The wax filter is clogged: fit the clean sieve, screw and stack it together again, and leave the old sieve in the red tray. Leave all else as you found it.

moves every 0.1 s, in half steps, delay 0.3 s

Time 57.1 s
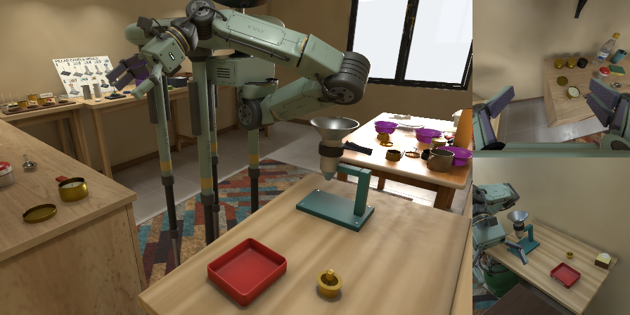C522 R442527410432556453438491578120e567526427

hold
R507500501501498499500
R517502502504496498500
R540502504508490497500
R565504505514482494500
R584506509518476492500
R598508511521472492500
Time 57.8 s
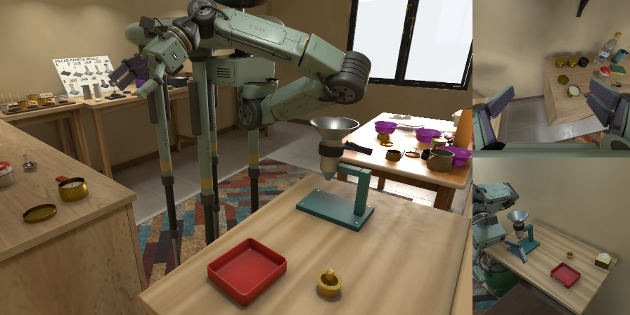C522 R445527410434558452436490577120e568526428

R607508510522470490500e549502547
R611510509521468489500e546502550
R611510509518466489500e545500554
R608510509517464491500
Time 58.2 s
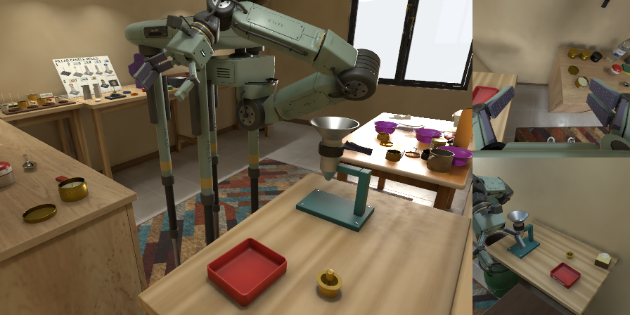C522 R464528412446567449423485562120e577526436

R611508512515464489500
R612510510515462489500
R610510510512462489500e536502562
R610510510509462490500
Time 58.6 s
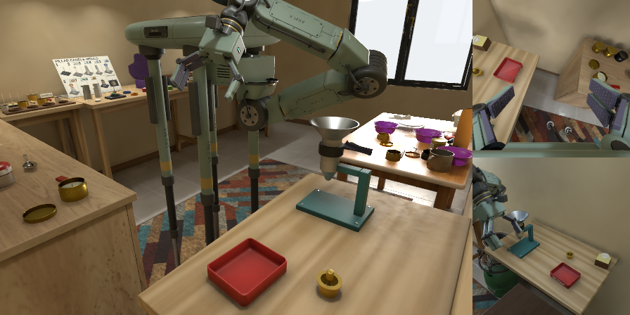C522 R487530413463577447410484539120e587527447

R611510509507462490500
R611510509507462490500e532490602
R614510509504460490500e528490606
R611510509501462490500e518488611
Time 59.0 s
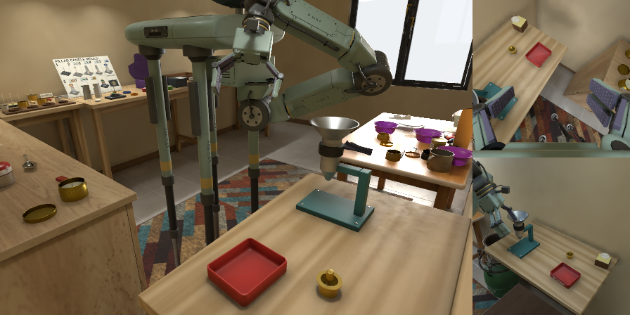C522 R510532415483582446402488513120e596528461

R611514509500462492500e511492610
R612516507498460490500e509502594
R604516505497464492500e503504583
R592518503497468492500e494494584
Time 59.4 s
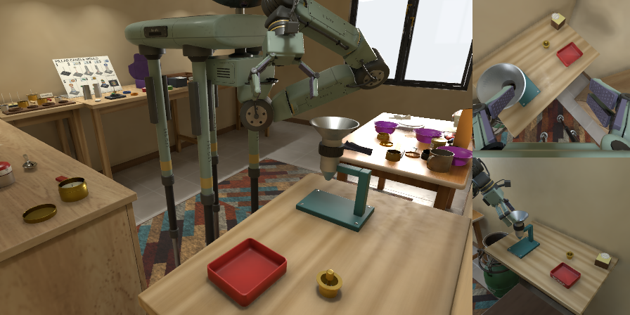C522 R534535416503584446401494485120e602527482

R571516502495474493500e492494566
R547510499495482493500
R524506497
R508502500499496499500
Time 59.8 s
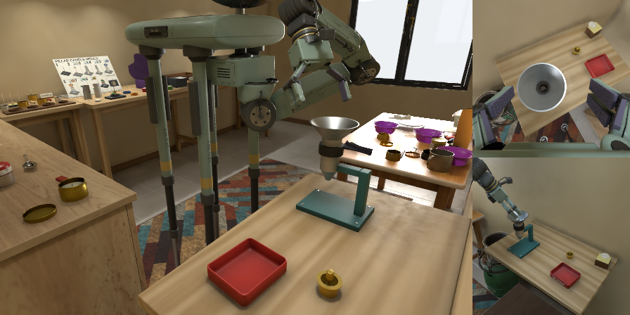C522 R555538417521582447408499461120e603527501

hold
R500500500500500500500
hold
hold
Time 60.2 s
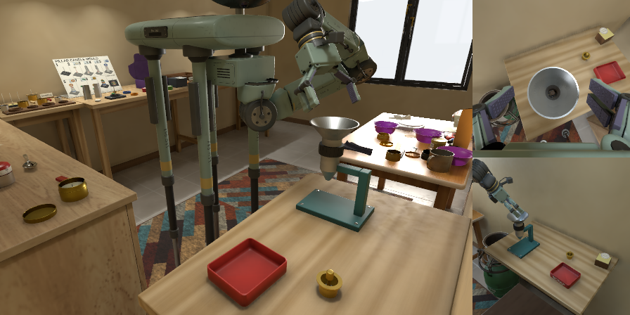C522 R559539417526581447410500455120e603527506

R497504500
R494512503
R494522500
R496532496
R501538490
R506538484
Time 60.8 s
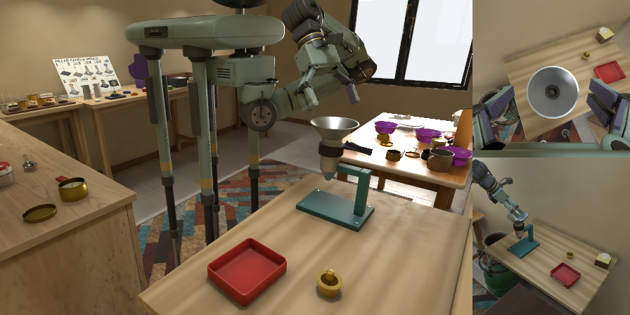C522 R559540417526581447410500456120e603527506

R509532484
R506526487500500500478
R503516494
R501508496
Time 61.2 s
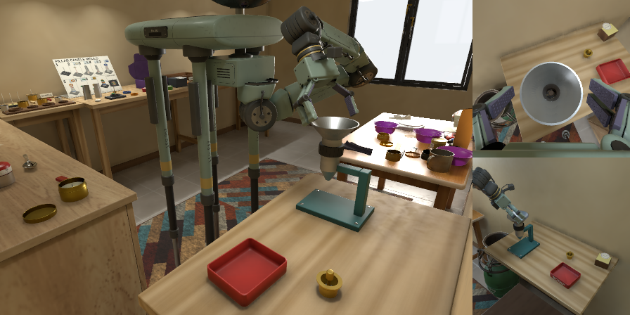C522 R559548415526581447410500456120e604530506

hold
R500502500
hold
hold
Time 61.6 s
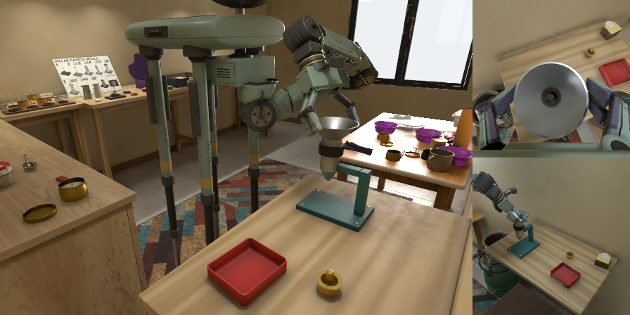C522 R560552413526581447410500456108e605532505

R500498500
R500492500
R500480500
R500468500
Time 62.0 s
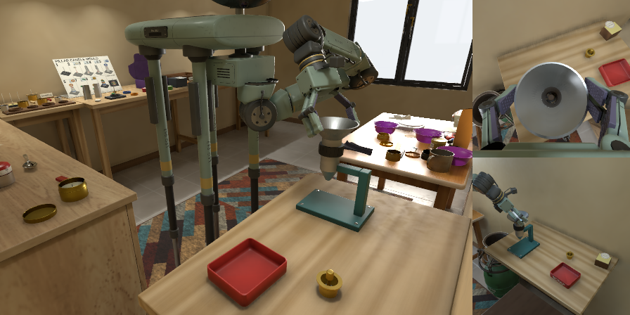C522 R560552413526581447410500456107e605532505

R497464497e495484487
R491466492
R476482481500498500500
R462502471500496500500
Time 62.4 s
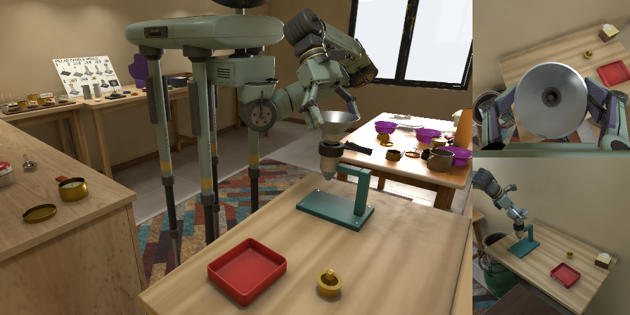C522 R560547413526581447410500456107e604530505

R448530459500494500500
R440554451500492500500e489476414
R438574449500492500500e493498394
R441582452500494500500e493516388
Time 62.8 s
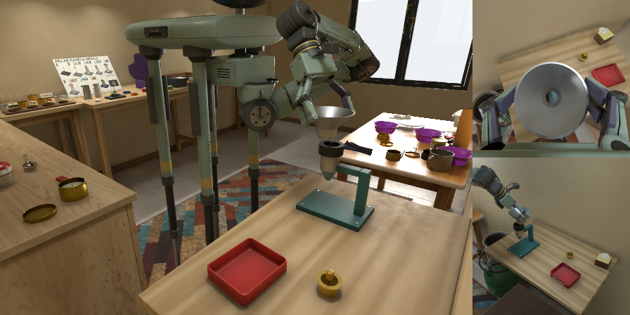C522 R554545409527581448411500454107e602524499

R448588459500492500500e491524394
R452594464499492501500e484520407
R459600468499492501500e481514423
R468598476500494500500e481514434
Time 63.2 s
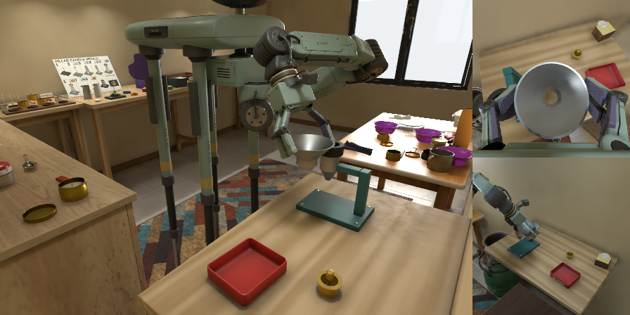C522 R541560398531581450414501449107e599521479

R477590484500494500500
R487570491
R494544497499498501500
R497522500
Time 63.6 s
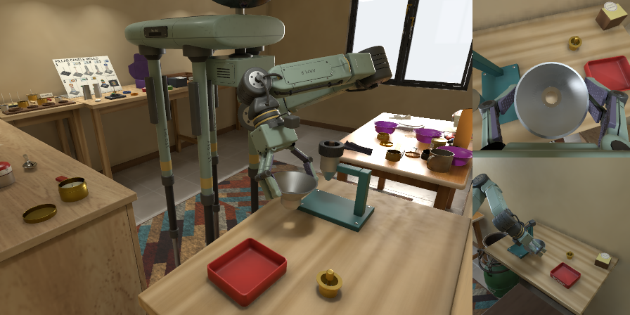C522 R533581392534581452418501443107e595524461

R497508500
hold
hold
hold
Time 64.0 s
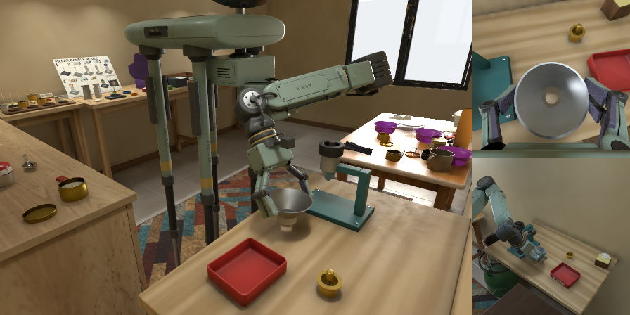C522 R532589392534581452418500442107e593527456

R501502499
R501506499
R500512500
R499516501501498499500
R499512501
R500506500
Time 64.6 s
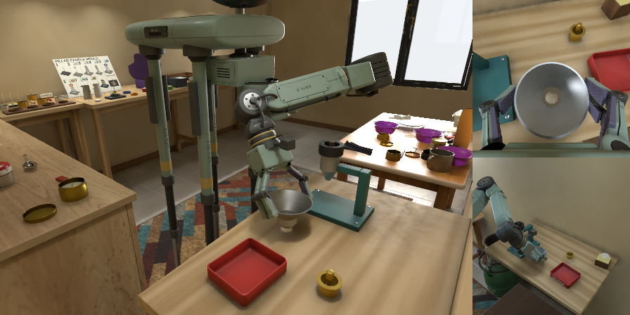C522 R532590391534581452418500442107e593528455

R501502501
hold
R500500500
hold
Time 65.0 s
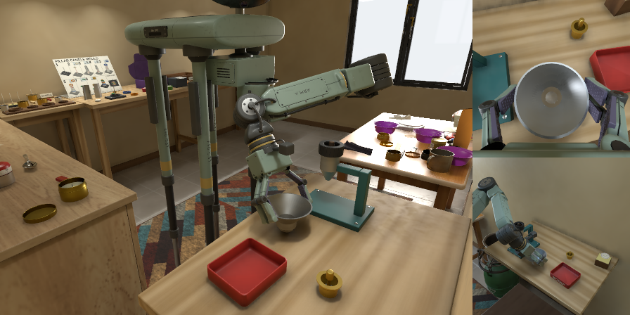C522 R532592391535581453419501441107e593528454

R500500500500500500513
hold
hold
hold
hold
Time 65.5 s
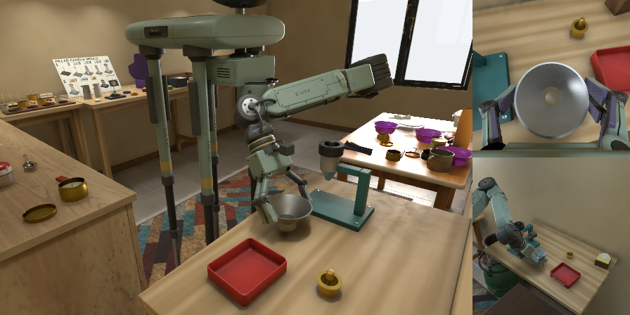C522 R532593392535581453419501441108e593528454

hold
R497494503
R495484506
R492470512501502499500
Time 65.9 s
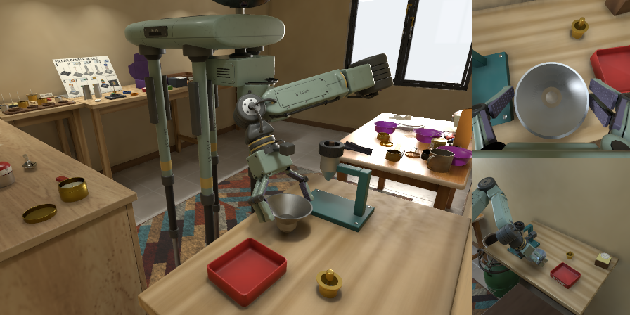C522 R532593392535581453419501441120e593528454

R492458515504506498500
R496450513510512498500
R505448507515518498460
R514452502520524496460
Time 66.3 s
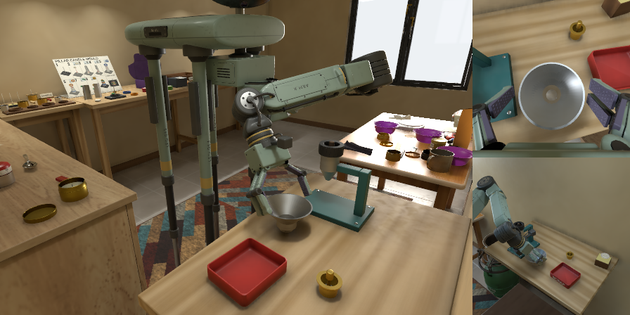C522 R531588393535581453418502442120e592526455

R520454502522528496460
R524456503524530495460
R527460503522530496464
R530462506522532496500
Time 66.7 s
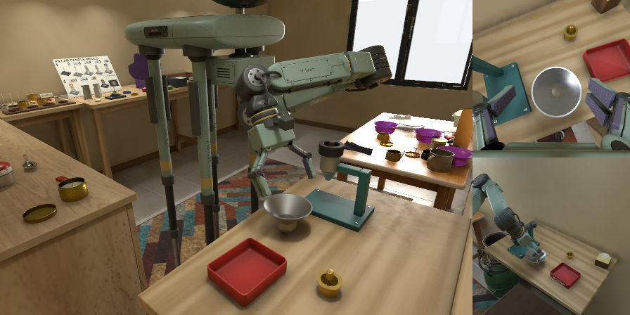C522 R532577395530585458411510456114e594524460

R532462510521532498500
R530464511521532498500
R532464513521532498500e511516512
R533466514520532499500
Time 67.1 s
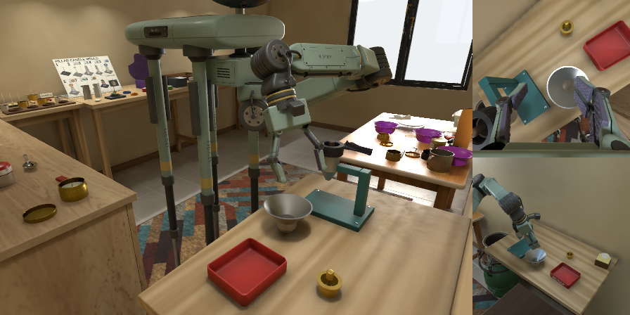C522 R538569396524591466404518480079e597525466

R535466515520534499500
R535468518518534501500e503486530
R532470518517534502500e502480534
R534470522517534502500
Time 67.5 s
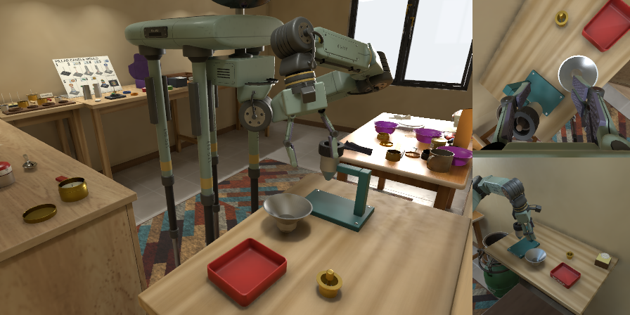C522 R545561399517595475402520506074e600529469

R534472525519534503500e503494524
R532478527517534505500e501488531
R528482531516534503500e504496528
R524492536514534505500e503494532
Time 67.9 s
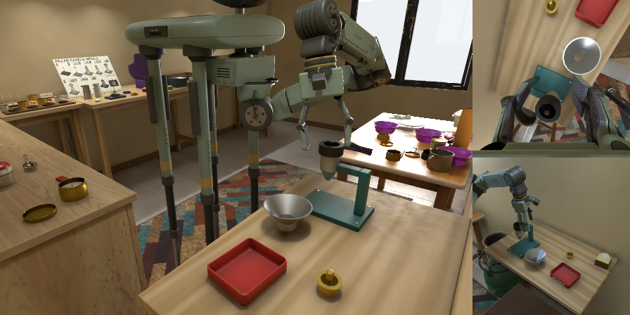C522 R552554403511598484407516534074e601527475

R517502537516534506500e503496535
R510510533513530506500e501494531
R503514527510524507500e500492527
R499512518507516504500e499494518
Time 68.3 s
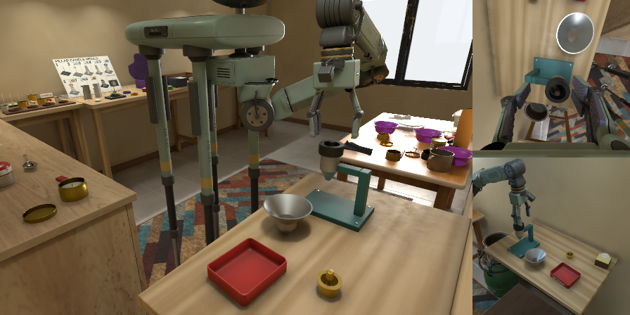C522 R558552410504600494418507557074e602526482

R499508510504510501500e500500506
R499504504
hold
hold
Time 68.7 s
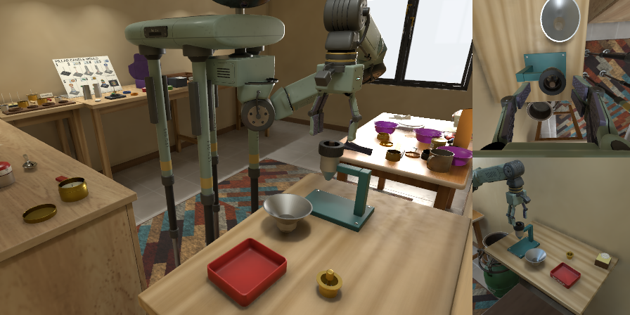C522 R559554415500600500428500570074e602525487

hold
R500506500500500500496
R500514500
R501526501
R501534501
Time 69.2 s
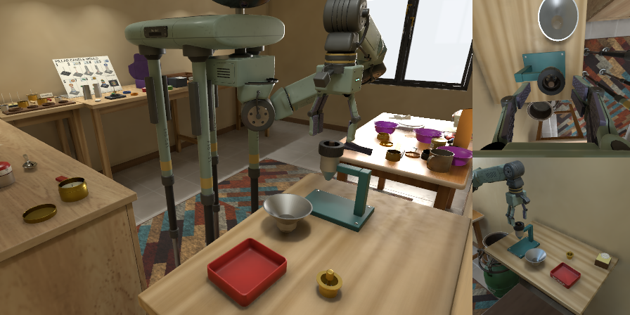C522 R559554415500600500429500570074e602525487

R500532500
R499526499499500501474
R500514500
R500506500
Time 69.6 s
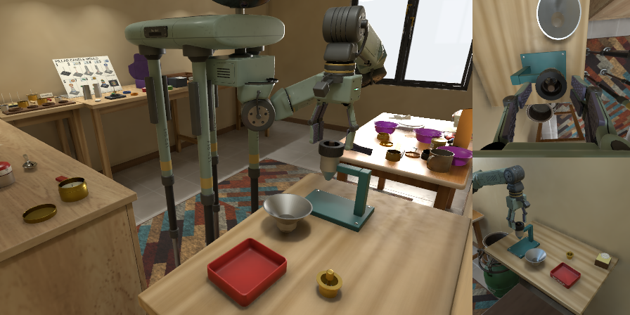C522 R559560415500600500429500570070e603527488

R500502500
hold
hold
R500502500500476500500
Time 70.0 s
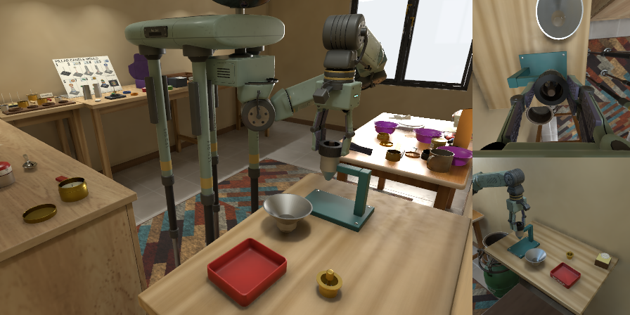C522 R559563415500600500429500570055e604529489

R499502499500450500500
R499502499500420500500
R500502500500396500500e478452524
R500502500500386500500e487472515
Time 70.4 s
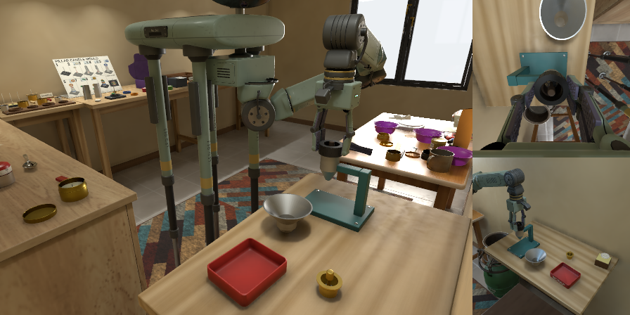C522 R559563415500600500422500562054e604528489

R500502500500386500500e496492502
R500502500500386500500e500502497
R499502499500386500500e499500499
R500502500500386500500e499498499
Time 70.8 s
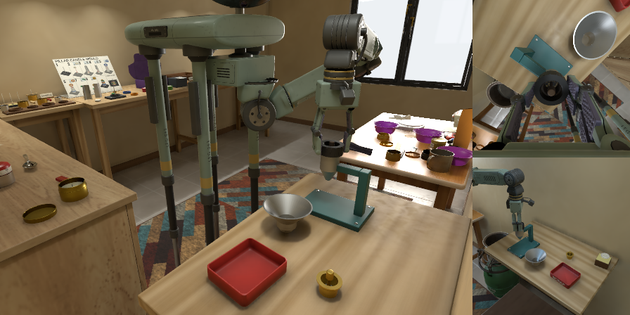C522 R559563415500600500400500493054e601521493

R500502500500386500500e501502499
R500502500500388500500e503504497
R501502499500386500500e499500499
R501502499500384500500e499498501
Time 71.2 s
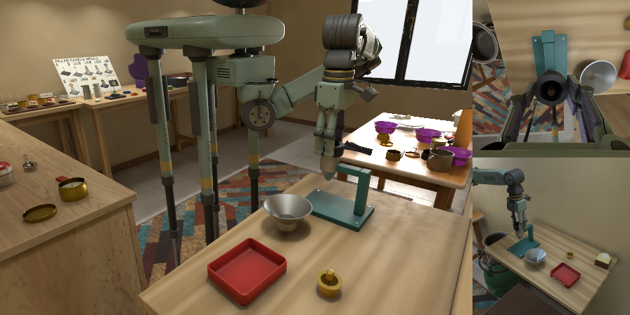C522 R559563415500600500438500422054e600520494

R500502500500392500500e497496503
R500502500500412500500e500498500
R501502501500440500500
R501502501500468500500
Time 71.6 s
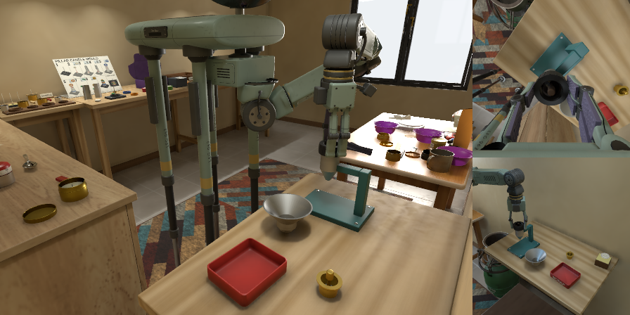C522 R559562415500600500515500401054e600520493

hold
hold
R501502501500500500511
hold
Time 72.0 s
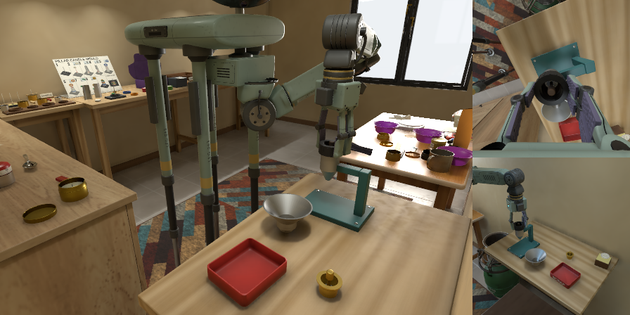C522 R559562415500600500551500414054e599518494

hold
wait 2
R500500500
hold
hold
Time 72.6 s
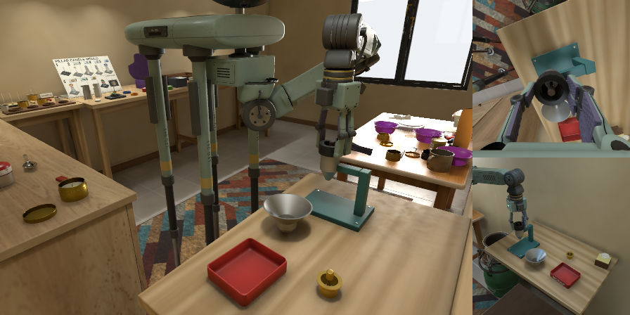C522 R559563415500600500551500414057e599518494

R500500500500504500500
R500500500500524500500
R500500500500548500500e516532482
R500500500500578500500
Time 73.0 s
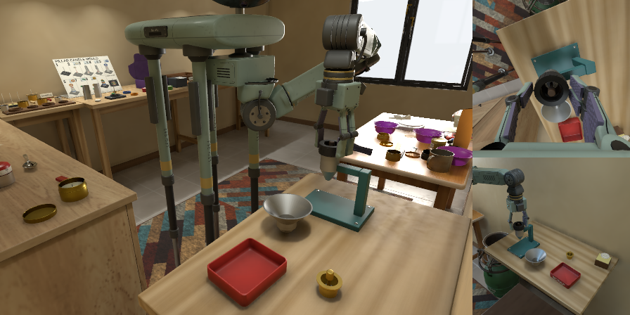C522 R559563415500600500551500414066e599518494

R501500499500600500500
R500500500500610500500e514540475
R500500500500614500500e506522484
R500500500501612499500e501504496
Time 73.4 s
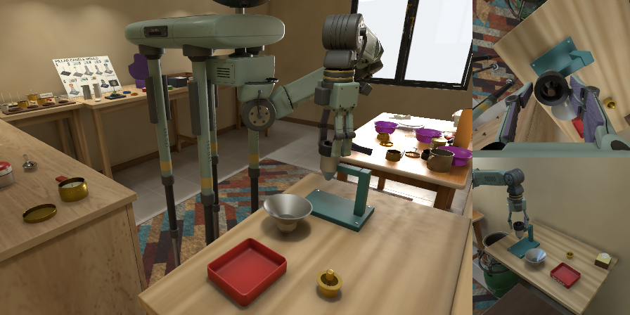C522 R559563415500600500519500402066e602524492

R500500500500612500500e497494503
R500500500500612500500e497492506
R500500500500614500500e501504499
R499500499500616500500e501504496
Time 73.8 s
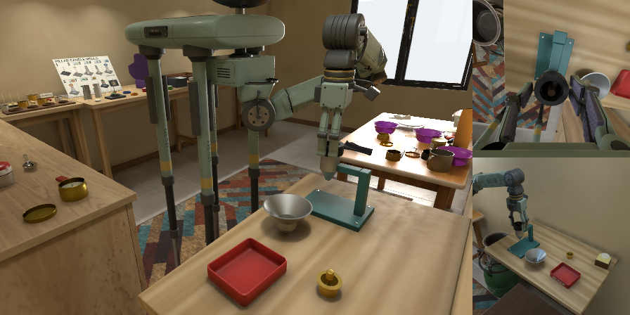C522 R559563415500600500441500419066e604530488

R500502500500614500500e500500500
R500500500500612500500e500498503
R500500500500616500500e501500501
R500500500500614500500e499496504
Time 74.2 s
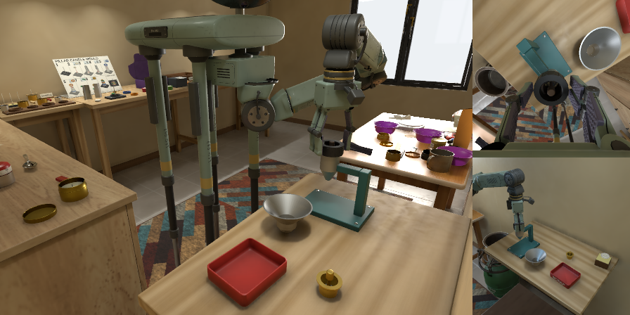C522 R559563415500600500401500488066e604530488

R500500500500616500500e501504499
R500500500500614500500e503506497
R500500500500612500500e500498500
R500500500500616500500e499494507
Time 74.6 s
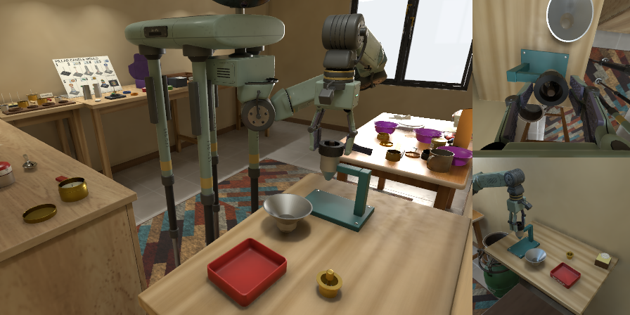C522 R559563415500600500424500565066e604529488

R500500500500616500500e499498501
R500500500500614500500e500502500
R500500500500612500500e501502499
R500500500500614500500e501504499
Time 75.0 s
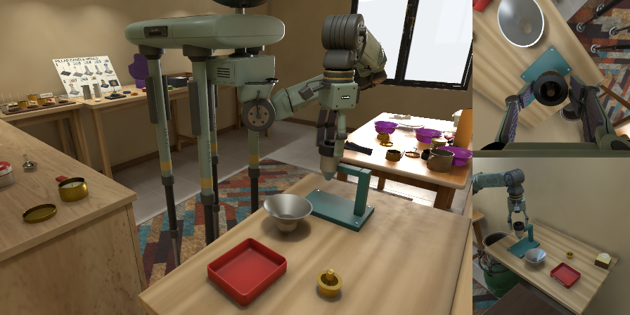C522 R559563415500600500497500600066e604529488

R500500500500612500500e501502499
R500500500500614500500e499496501
R500500500500612500500e503508494
R500500500500594500500e503510494
